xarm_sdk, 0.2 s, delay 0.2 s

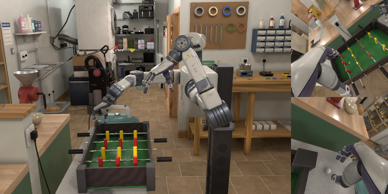R 625 65 964, 0 0 -100, 94 -34 0, 42, tips 15 18 124, 23 75 125, 6 76 125, -10 40 66, -21 39 60. L 291 443 1249, 0 0 -100, -100 0 0, 96, tips 15 12 123, 21 -106 124, 4 -106 125, -13 -107 122, -28 -104 102. Base. Camera 343 1624 1537, 1 -97 -26, -100 0 -1
right.set_servo_cartesian([624.8, 64.5, 963.6, -179.9, -0.1, 69.9])
right.set_gripper_position(369)
right.move_thumb(15.0, 18.5, 124.2)
right.move_index(23.4, 74.9, 125.2)
right.move_middle(6.0, 75.5, 125.3)
right.move_ring(-10.1, 40.1, 66.1)
right.move_little(-21.5, 38.9, 59.6)
left.set_servo_cartesian([291.0, 442.6, 1249.5, 180.0, 0.1, -90.1])
left.set_gripper_position(850)
left.move_thumb(15.0, 12.0, 123.1)
left.move_index(21.1, -105.7, 124.2)
left.move_middle(4.0, -106.2, 125.3)
left.move_ring(-12.6, -106.9, 121.5)
left.move_little(-28.2, -104.4, 102.2)
base.move(0.0, 0.0, 0.0)

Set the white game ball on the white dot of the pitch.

right.set_servo_cartesian([624.2, 64.4, 919.1, -179.9, -0.1, 70.0])
right.set_gripper_position(255)
right.move_thumb(15.5, 25.1, 123.6)
right.move_index(23.4, 70.8, 125.2)
right.move_middle(6.0, 71.4, 124.8)
right.move_ring(-10.1, 39.9, 66.0)
right.move_little(-21.1, 38.5, 59.4)
left.set_servo_cartesian([290.9, 442.7, 1249.5, 180.0, 0.1, -90.1])
